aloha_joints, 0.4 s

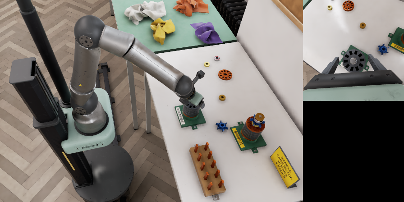R joints 21 10 -1 119 40 41 94, 509 -89 118, 41 29 -87, 57 -82 0, 92. Torso joints 441. Base. Camera 176 -701 976, 14 60 -79, 97 -23 0
[0.368, 0.177, -0.017, 2.074, 0.697, 0.715, 1.649, 0.84, 0.441, 0.000, 0.000, 0.000]

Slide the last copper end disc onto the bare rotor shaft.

[0.282, 0.214, 0.000, 1.955, 0.623, 0.729, 1.826, 0.84, 0.441, 0.000, 0.000, 0.000]
